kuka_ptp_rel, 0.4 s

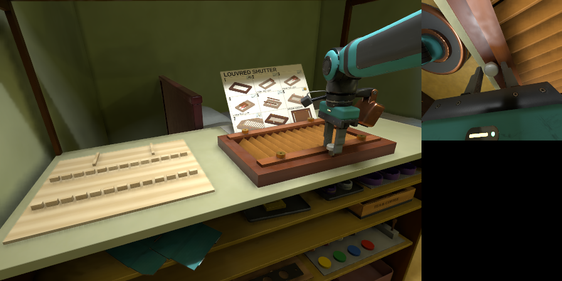R joints 5 -11 114 0 78 84, 536 -41 71, -1 0 -100, 100 2 -1, 41. Base. Camera -43 322 346, 93 -2 -37, -4 -100 -7

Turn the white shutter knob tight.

PTP_REL {A1 0.14, A2 -0.08, A3 0.09, A4 0.11, A5 -0.25, A6 -46.26}
